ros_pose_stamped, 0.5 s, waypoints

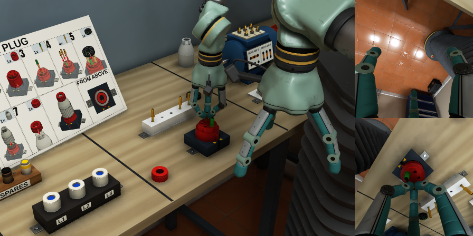R 446 -155 91, 0 0 -100, 77 -64 0, 3, tips 0 -9 145, 9 5 145, -7 4 145. L 402 316 305, 0 0 -100, 0 -100 0, 142, tips 0 82 147, 71 -41 147, -71 -41 147. Camera 613 891 729, -7 -85 -53, -100 7 2
right_pose: {position: {x: 0.4462, y: -0.1555, z: 0.0906}, orientation: {x: 0.904, y: 0.427, z: -0.002, w: 0.001}}
right_gripper: {position: 0.0026}
right_thumb: {thumb_x: 0.0000, thumb_y: -0.0092, thumb_z: 0.1455}
right_index: {index_x: 0.0087, index_y: 0.0050, index_z: 0.1453}
right_middle: {middle_x: -0.0074, middle_y: 0.0044, middle_z: 0.1452}
left_pose: {position: {x: 0.4018, y: 0.3160, z: 0.3054}, orientation: {x: 1.000, y: 0.000, z: -0.001, w: 0.001}}
left_gripper: {position: 0.1421}
left_thumb: {thumb_x: 0.0000, thumb_y: 0.0820, thumb_z: 0.1466}
left_index: {index_x: 0.0711, index_y: -0.0410, index_z: 0.1465}
left_middle: {middle_x: -0.0711, middle_y: -0.0410, middle_z: 0.1465}

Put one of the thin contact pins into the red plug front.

right_pose: {position: {x: 0.4462, y: -0.1552, z: 0.0908}, orientation: {x: 0.904, y: 0.427, z: -0.002, w: 0.001}}
right_gripper: {position: 0.0080}
right_thumb: {thumb_x: 0.0000, thumb_y: -0.0112, thumb_z: 0.1455}
right_index: {index_x: 0.0111, index_y: 0.0063, index_z: 0.1456}
right_middle: {middle_x: -0.0099, middle_y: 0.0058, middle_z: 0.1455}
left_pose: {position: {x: 0.4013, y: 0.3166, z: 0.3054}, orientation: {x: 1.000, y: 0.001, z: -0.001, w: 0.001}}
